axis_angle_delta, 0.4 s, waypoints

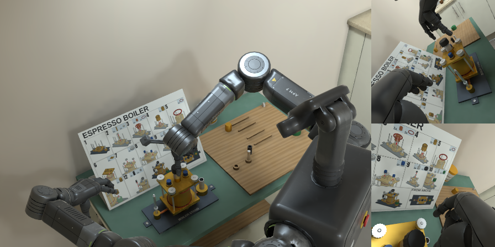R 486 -74 218, 2 1 -100, 48 -88 0, 57, tips 15 -4 124, 15 92 125, 6 43 75, -10 40 66, -21 39 60. L 597 196 208, -3 -28 -96, 10 95 -29, 96, tips 15 12 123, 21 -106 124, 4 -106 125, -13 -107 122, -28 -104 102. Base. Camera -147 727 1281, 45 -60 -66, -83 -56 -6

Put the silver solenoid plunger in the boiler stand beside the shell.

right position: -2.9 -8.6 -3.7; rotation: -0.25 0.30 0.92 1.5; gripper: 3.8; thumb: -0.1 1.3 0.0; index: -0.1 -1.7 0.0; middle: 0.0 0.0 0.0; ring: 0.0 0.0 0.0; little: 0.0 0.0 0.0
left position: 0.0 -0.1 0.0
base: 0.0 0.0 0.0
